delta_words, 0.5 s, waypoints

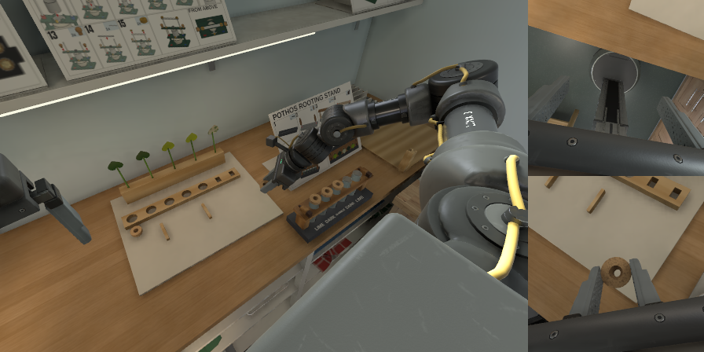R 7 572 516, -57 82 11, 19 0 98, 34. L -270 268 123, 0 100 0, 77 0 64, 110. Base. Head -40 46. Camera 1617, 0 72 69, 100 0 0

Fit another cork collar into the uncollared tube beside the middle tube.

R right 194 up 37 away 39 ccw 1 close 8 L right 0
